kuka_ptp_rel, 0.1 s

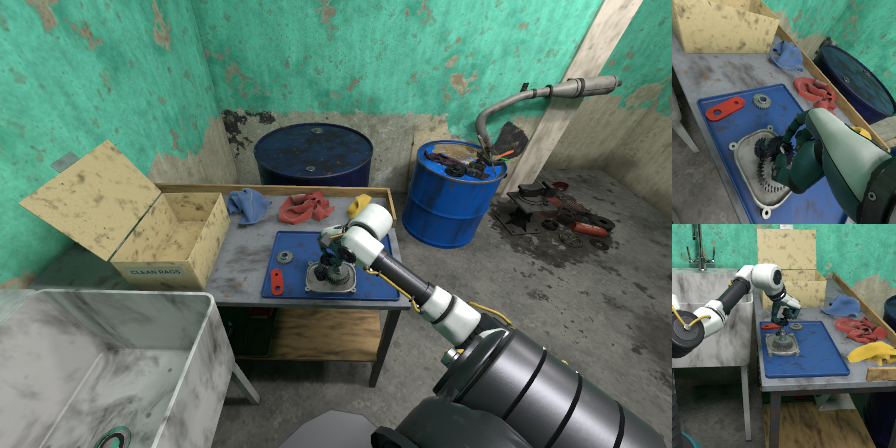R joints 1 41 116 35 -72 27, 456 -358 898, 1 15 -99, 99 -12 0, 10, tips 18 29 107, 19 63 108, 7 45 62, -10 43 56, -22 42 51. Torso joints 364. Base. Head -39 41. Camera 69 -58 1473, 57 -48 -67, -63 -78 1

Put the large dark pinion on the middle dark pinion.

PTP_REL {A1 1.57, A2 -1.39, A3 -1.33, A4 0.76, A5 -0.84, A6 -3.02}
GRIP(0.0)
